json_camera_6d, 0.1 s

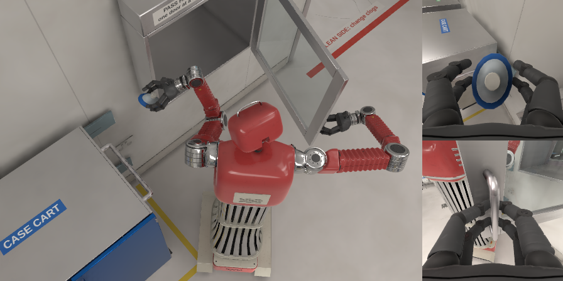R 542 -66 1992, -96 24 14, -15 -88 44, 0, tips 18 -8 147, 18 6 147, -18 8 147, -18 -7 147. L -280 -186 1795, -89 38 27, -24 -87 44, 74, tips 18 45 147, 18 -45 146, -18 -45 146, -18 44 146. Camera 2797, 1 -45 -89
{"right": {"position": [0.542, -0.066, 1.992], "rotation": [-0.229, -0.404, -0.885, -0.153, -0.883, 0.443], "gripper": 0.000, "thumb": [0.018, -0.008, 0.147], "index": [0.018, 0.006, 0.147], "middle": [-0.018, 0.008, 0.147], "ring": [-0.018, -0.007, 0.147]}, "left": {"position": [-0.280, -0.186, 1.795], "rotation": [-0.398, -0.327, -0.857, -0.238, -0.866, 0.441], "gripper": 0.074, "thumb": [0.018, 0.045, 0.147], "index": [0.018, -0.045, 0.146], "middle": [-0.018, -0.045, 0.146], "ring": [-0.018, 0.044, 0.146]}}

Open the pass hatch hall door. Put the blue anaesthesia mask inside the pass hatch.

{"right": {"position": [0.541, -0.066, 1.992], "rotation": [-0.229, -0.404, -0.886, -0.153, -0.884, 0.443], "gripper": 0.000, "thumb": [0.018, -0.005, 0.145], "index": [0.018, -0.001, 0.144], "middle": [-0.018, 0.003, 0.144], "ring": [-0.018, -0.001, 0.144]}, "left": {"position": [-0.246, -0.213, 1.825], "rotation": [-0.344, -0.382, -0.858, -0.092, -0.896, 0.435], "gripper": 0.074, "thumb": [0.018, 0.045, 0.147], "index": [0.018, -0.045, 0.147], "middle": [-0.018, -0.038, 0.147], "ring": [-0.018, 0.038, 0.147]}}
